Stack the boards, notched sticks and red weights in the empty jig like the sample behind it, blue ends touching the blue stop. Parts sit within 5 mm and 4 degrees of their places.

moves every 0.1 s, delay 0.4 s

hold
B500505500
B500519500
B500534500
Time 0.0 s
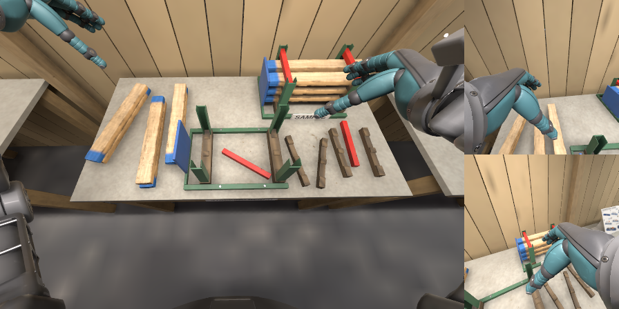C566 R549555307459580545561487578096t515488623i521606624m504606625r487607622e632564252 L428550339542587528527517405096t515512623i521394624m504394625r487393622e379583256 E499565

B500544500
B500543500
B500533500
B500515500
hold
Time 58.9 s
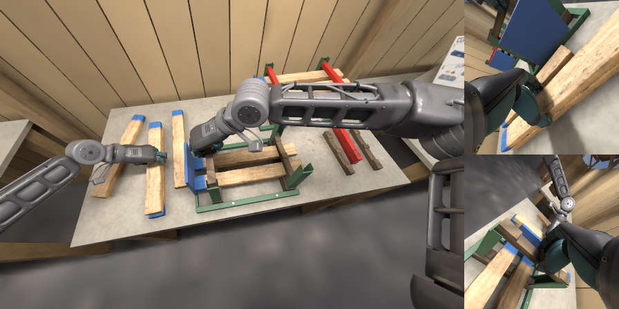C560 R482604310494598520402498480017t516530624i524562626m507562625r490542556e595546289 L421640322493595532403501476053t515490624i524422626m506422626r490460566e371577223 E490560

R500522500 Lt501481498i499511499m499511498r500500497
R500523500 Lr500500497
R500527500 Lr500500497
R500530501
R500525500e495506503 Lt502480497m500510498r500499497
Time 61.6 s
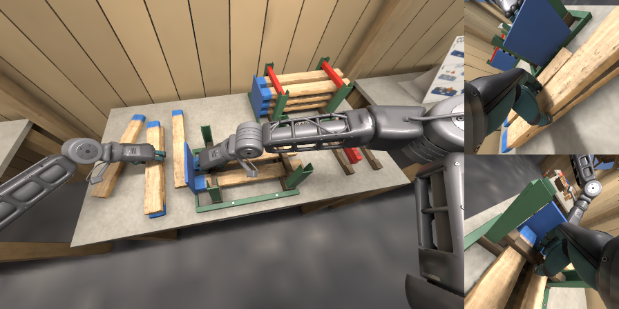C560 R485626310493596526402498480031t515523624i524570626m506570625r490540566e598552290 L421634322492595531404500473050t515487625i523422626m506422626r489457555e370573222 E490560

R555496511500500500500e542511470 L521446501499483502500
R554498511e538512469 L524449501499482502500t499480497
R555499511 L531459502499482501500
R556500511501500499500 L538471503499481501500
R556500511 L546484503499481501500
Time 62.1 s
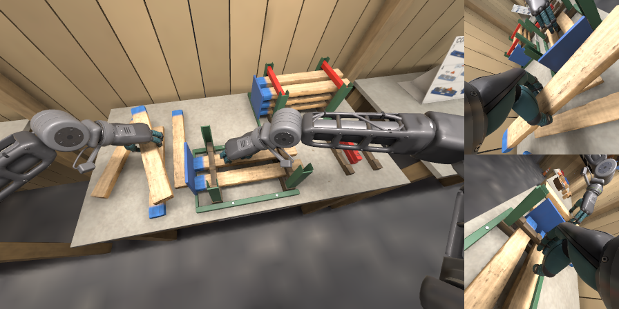C560 R509620315493596527402498481031t515523624i524570626m506570625r490540566e620555277 L430607322482595527413498450050t515487625i523422626m506422626r489457555e371562224 E490560

R555500511 L551493503499481501500
R555500511 L553499503499481501500e535480538
R555501511 L553499503499480501500e541479538
R555501511501501499500 L552499503499480500500e546480536
R555502511 L552499503499481500500e550484534
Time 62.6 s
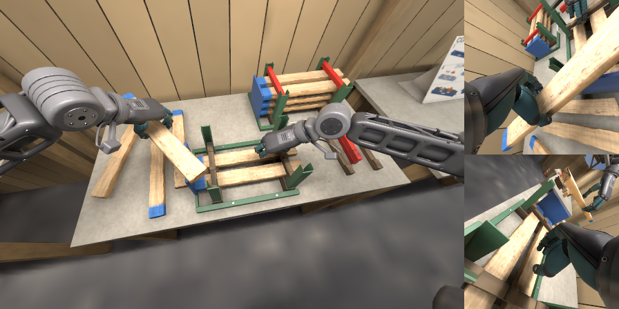C560 R538619321493596528402499480031t515523624i524570626m506570625r490540566e636563260 L449591323472595517435494424050t514487625i523422626m506422626r489457555e382551240 E490560

R555504510 L552500503498481500500e555487532
R554506510 L553499503498481500500e558488528
R554509511501500500500 L553499503499481500500
R554511511 L552499503499481501500
R554513510 L552500502499481500500
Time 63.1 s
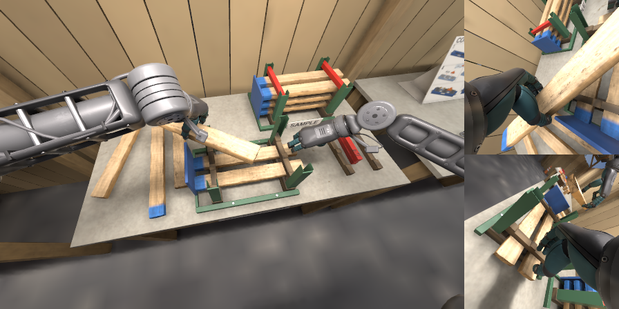C560 R567620328494595529402499481031t515523624i524570626m506570625r490540566e643567247 L476591325467594503465491407050t514487625i523422626m506422626r489457555e406542259 E490560

R552515510 L552501502499481500500
R552516510501500499500 L547509503499483500500e559517510
R551517509 L540520502499486500500t502481497
R543519508 L525536501499491500500e531530507
R533521507500501499500 L512547501500496500500e513534507
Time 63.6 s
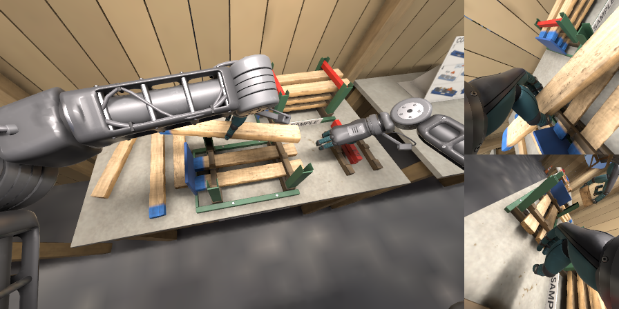C560 R592625333493595530402499481031t515523624i524570626m506570625r490540566e645569242 L501591326468594490496488401050t514487625i523422626m506422626r489457555e433540268 E490560

R519519504 L502549501e501535507
R508514502 L500541500e498531505
R502508500 L500529500e498523503
L501517500
L500507501
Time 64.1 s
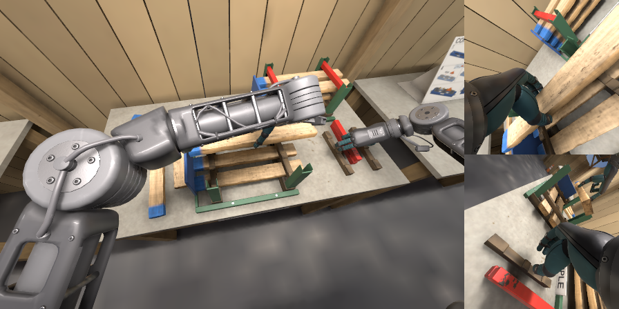C560 R617635338494595531402500481031t515523624i524570626m506570625r490540566e644570245 L518608327471594481518486403050t515487625i523422626m506422626r489457555e454557273 E490560

hold
L500499500500499500500
L500499500
hold
L500500501
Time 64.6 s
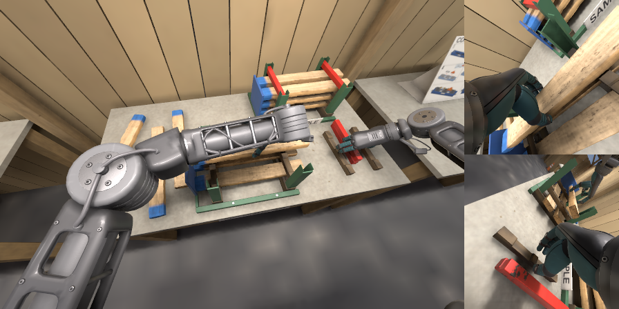C560 R618638338494595531402500481031t515523624i524570626m506570625r490540566e644570245 L518619327471594482517486402050t515487625i523422626m506422626r489457555e454563274 E490560

L499504503t500480497i500510499
L498509505499501500500e501509501
L497511504e498513501
L496509502e496513501
L495505502502500500500e494509501
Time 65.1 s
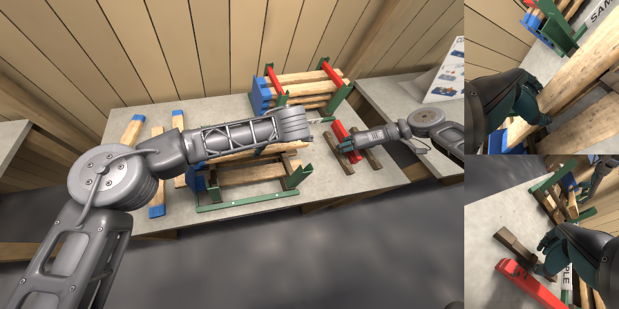C560 R618638338494595531402500481031t515523624i524570626m506570625r490540566e644570245 L518619327471594482518486403050t515487625i523422626m506422626r489457555e454563274 E490560

L495503503504500501500e496504501
L495502500509500502500
R500500501 L495504497512500502500t500485498i499507499m500507498
L496503496508500501500t500495500i500502500m500503500e491503501
L497501498503500501500t500501500i500499500m500499500e496503501
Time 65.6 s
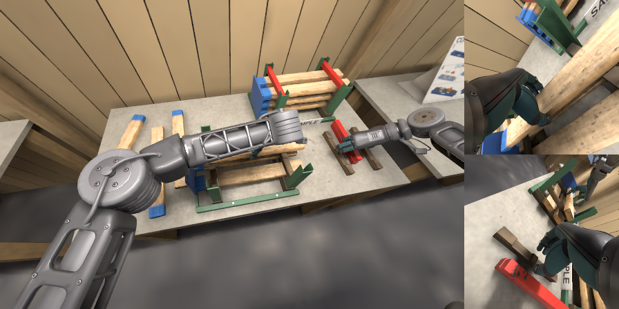C560 R618638338494595531402500481031t515523624i524570626m506570625r490540566e644570245 L516624329471594483517487402050t515487625i524422626m506422626r489457555e452569274 E490560

Lt500503500i500497500m500497500e498502500
Lt499505500i500495500m500495500
Lt499506500i500493500m500493500r500502504
Lt500503500r501503506
Lt500500499i499498499m500498499r501502508
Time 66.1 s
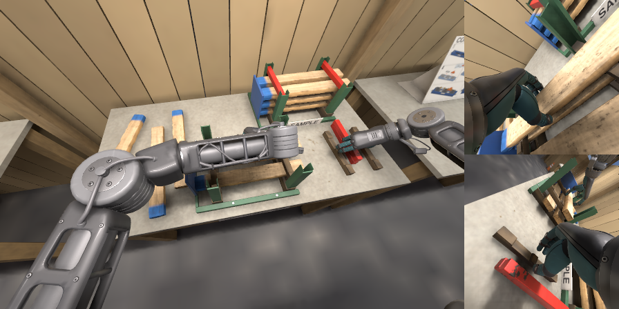C560 R618638338494595531402500481031t515523624i524570626m506570625r490540566e644570245 L514625328468595494518500402053t515489625i524421626m507421626r489457555e449569274 E490560

hold
L500497499t500499500r500500504
L499492499
L496483500500502500500t500501500i500499500m500498500
L490473500500504500500r500500501
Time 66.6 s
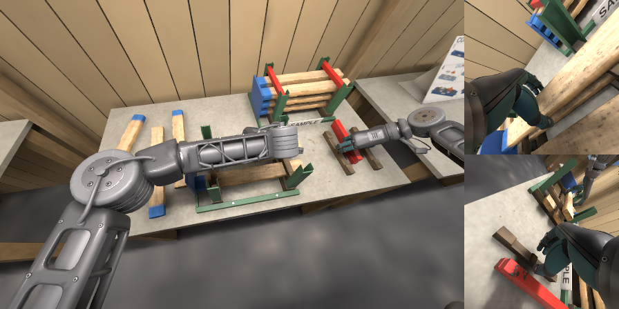C560 R618638338494595531402500481031t515523624i524570626m506570625r490540566e644570245 L514625328468595494518500402064t515493624i524414625m507414625r490460563e449569274 E490560

L480464499500509500500m500499500
L469462498500514500500
L461462497500517500500e447479492
L458464496499519500500e444480487
L456466496499519500500
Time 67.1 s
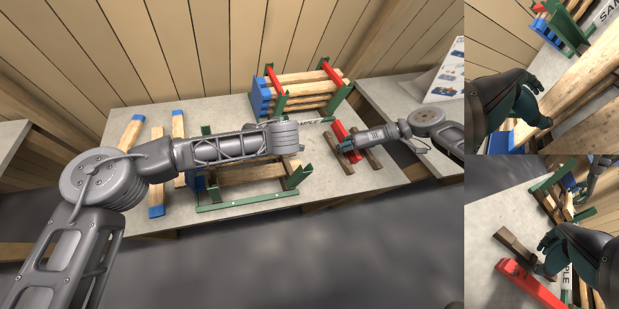C560 R618638338494595531402500481031t515523624i524570626m506570625r490540566e644570245 L511616328468595496513500401065t515493624i523413625m507413625r490460566e442564274 E490560

L453471497499519500500
L450477497500518500500
L447483496500518500500
L446490496499518500500e445505463
L445497496499518500500e450507460
